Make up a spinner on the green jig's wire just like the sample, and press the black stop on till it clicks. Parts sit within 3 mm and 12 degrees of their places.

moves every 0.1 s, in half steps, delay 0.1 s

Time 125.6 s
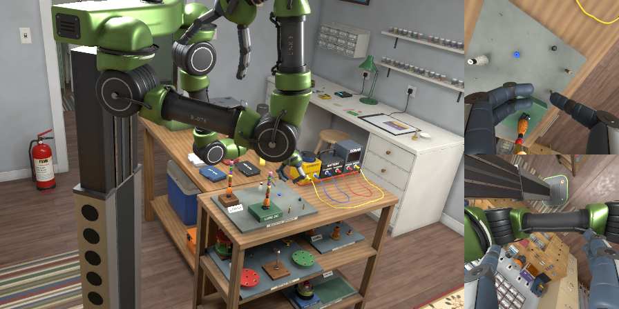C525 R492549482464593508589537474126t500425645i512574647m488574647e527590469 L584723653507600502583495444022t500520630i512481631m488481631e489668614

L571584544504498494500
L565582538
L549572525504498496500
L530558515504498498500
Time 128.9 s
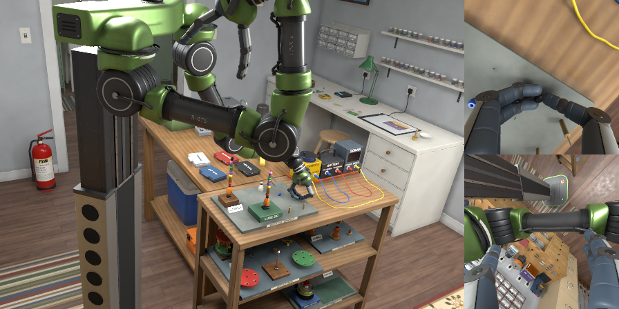C525 R492549483464593508589537474126t500425645i512574647m488574647e527590469 L597744661510599505583494445002t500509629i512491630m488489630e503662623

L435410468500498500500
L425408462
L419412456t500498499m500502499
L421412456500498500500
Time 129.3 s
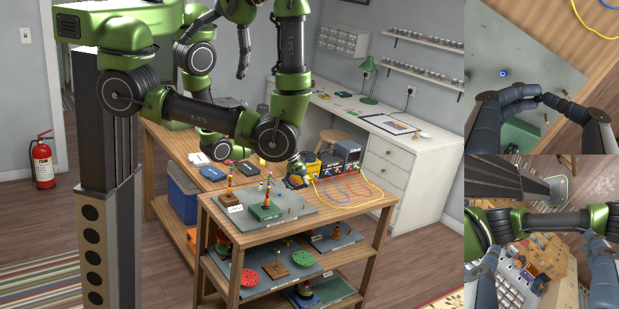C525 R492549482464593508589537474126t500425645i512574647m488574647e527590469 L586728655510599505584494446002t500509629i512491630m488489630e489668614

L421412456
L421410460500498502500
L419408462498498502500
L419408464
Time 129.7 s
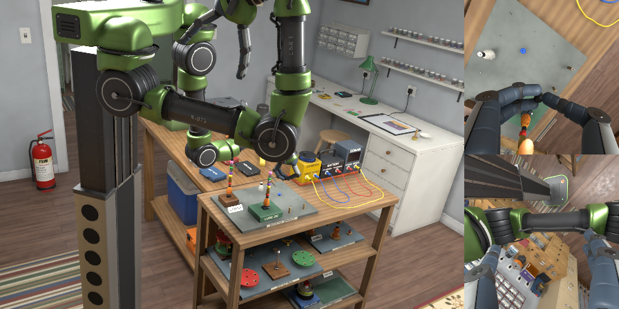C525 R492549482464593508589537474126t500425645i512574647m488574647e527590469 L572712648510599505584494447002t500509629i512491630m488489630e477671607

L419410460
L421416454500498502500
L430424440
L440436428500496500500
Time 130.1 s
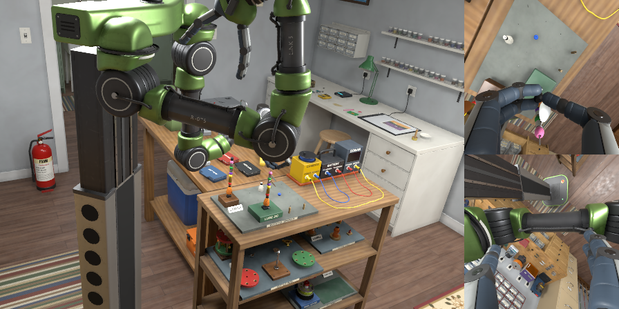C525 R492549482464593508589537474126t500425645i512574647m488574647e527590469 L559697640510599505585494448002t500509629i512491630m488489630e467672601

L456458429
L468478439
L483494462
Lt500499500
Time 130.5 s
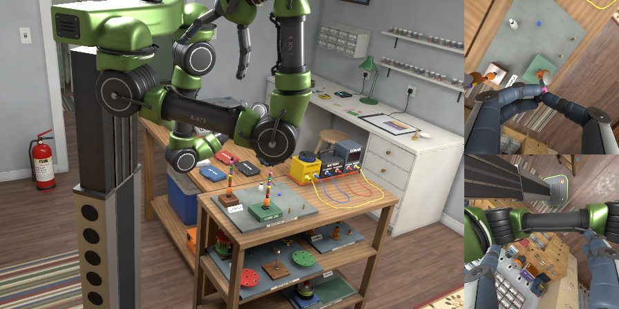C525 R492549482464593508589537474126t500425645i512574647m488574647e527590469 L553691630510599505586494449002t500509629i512491630m488489630e460671597

L496502496
hold
hold
L502504498502500506500
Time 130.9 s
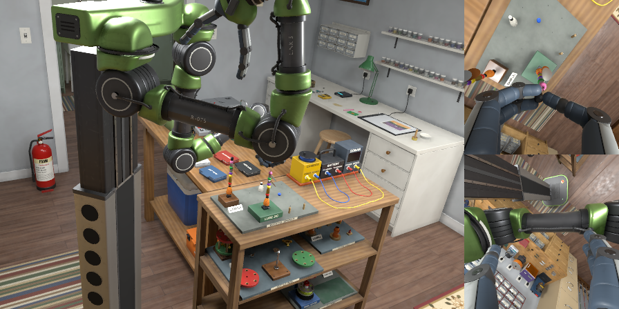C525 R492549483464593508589537474126t500425645i512574647m488574647e527590470 L553691629510599505586494449002t500510629i512491630m488489630e460671597

L508506496502500512500
L510510496
L506512496
L500514498
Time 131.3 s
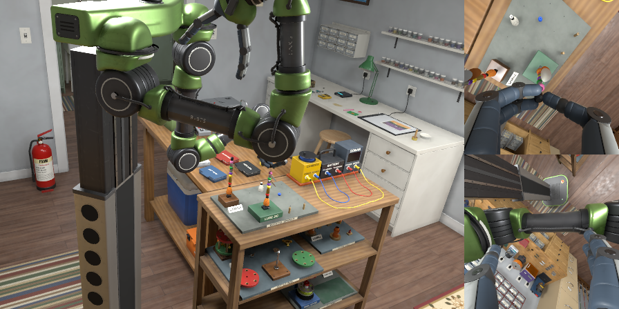C525 R492549482464593508589537474126t500425645i512574647m488574647e527590469 L555692629504600506586499449002t500510629i512491630m488489630e463672599

L498514498
L496514498
L496514498
L496512498
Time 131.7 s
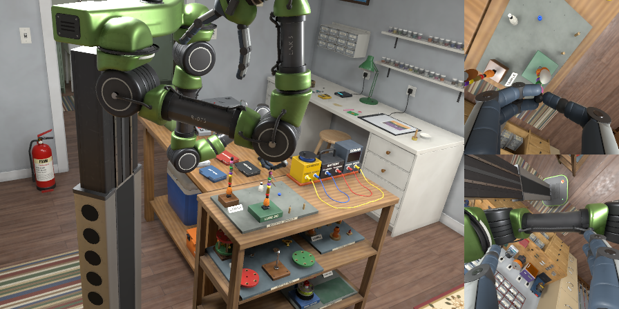C525 R492549482464593508589537474126t500425645i512574647m488574647e527590469 L555694629504600505586499449002t500509629i512491630m488489630e462672598

hold
hold
hold
hold
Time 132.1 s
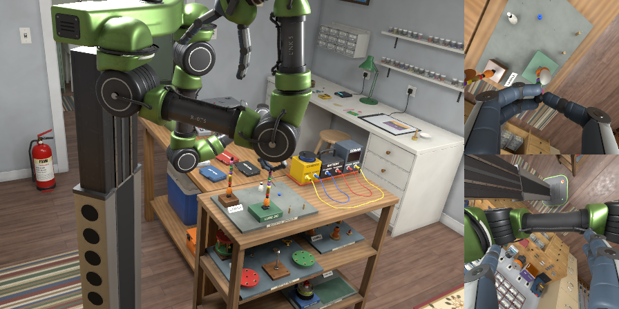C525 R492549482464593508589537474126t500425645i512574647m488574647e527590469 L555695629504600506586499449002t500509629i512491630m488489630e462672598

Lm500501499
Lt500499500
Lt500501500i500499500m500499500
Lt500502500i500497500m500498500
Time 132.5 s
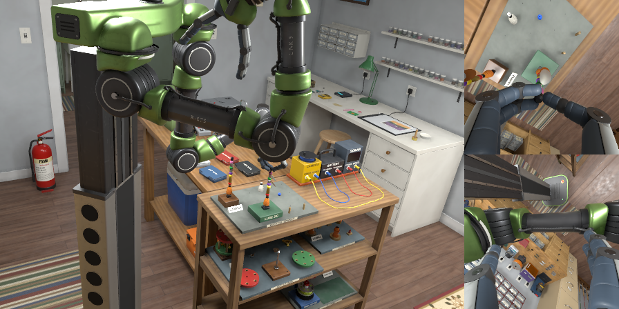C525 R492549482464593508589537474126t500425645i512574647m488574647e527590469 L555695629504600506586499449003t500510630i512491630m488489630e462672598

Lt500504500i500496500m500496500
Lt500505500i500495500m500495500
Lt500508500i500492500m500491500
Lt500507500m500495500
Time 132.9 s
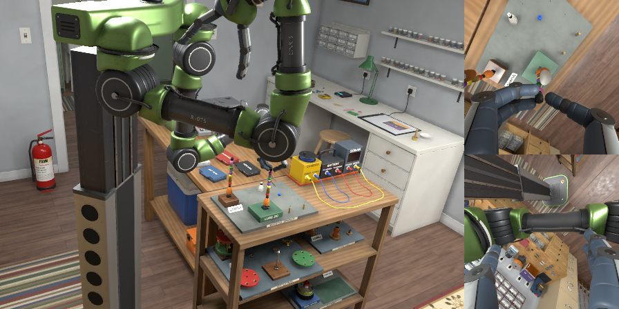C525 R492549483464593508589537474126t500425645i512574647m488574647e527590469 L555695629504600506586499449014t500516630i512486630m488483630e462672598

hold
hold
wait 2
L496498498
L496488498
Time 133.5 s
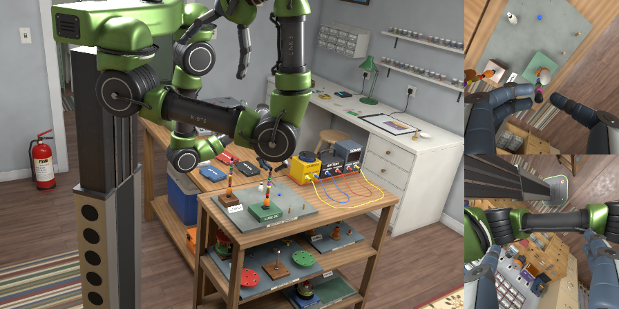C525 R492549482464593508589537474126t500425645i512574647m488574647e527590469 L555695629504600506586499449022t500520630i512481631m488481630e462672598

L496478496
L498474492500500502500
L500476486496500504500
L505484476492500506500
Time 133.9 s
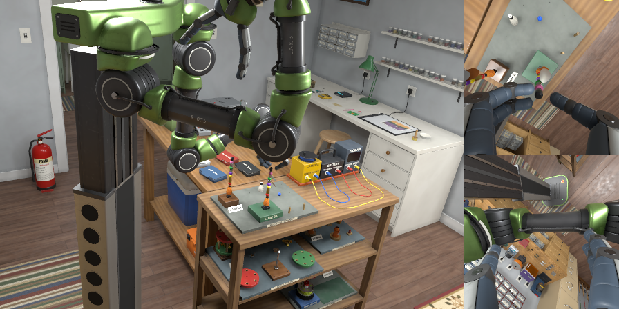C525 R492549482464593508589537474126t500425645i512574647m488574647e527590469 L555692628504600505586500449022t500520630i512481631m488481630e464672599

L507494472490500508500
L505506478
L500514488496500504500
L498518496
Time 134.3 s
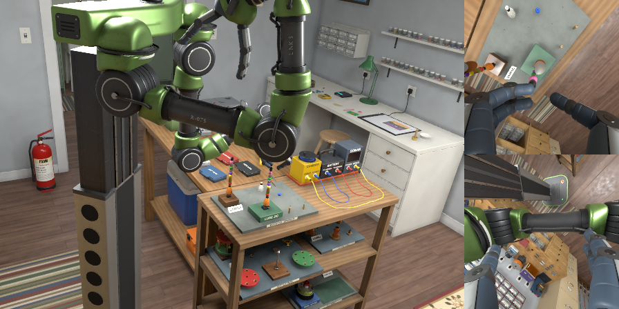C525 R492549482464593508589537474126t500425645i512574647m488574647e527590469 L557691624500600501586500449022t500520630i512481631m488481630e467672600

L496518498
L496516498
L496518498
Li500498503
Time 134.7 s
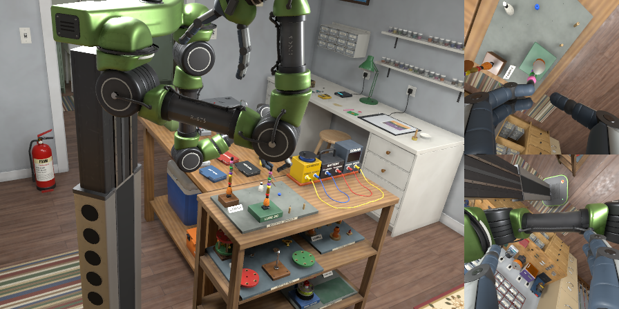C525 R492549482464593508589537474126t500425645i512574647m488574647e527590469 L557692624500600500586500449022t500520630i512482628m488481630e466672600

hold
Li500497505
hold
Li500496506
L496510498i500496507
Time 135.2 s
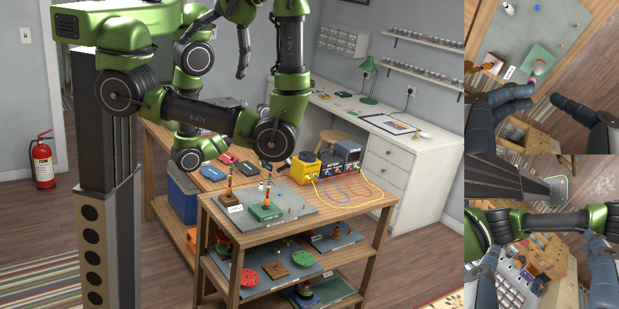C525 R492549482464593508589537474126t500425645i512574647m488574647e527590470 L557693624500600501586501449022t500520630i512482627m488481630e466672600

L496492498
L494472498i500495507
L482444494i500495506
L464420491i500498501
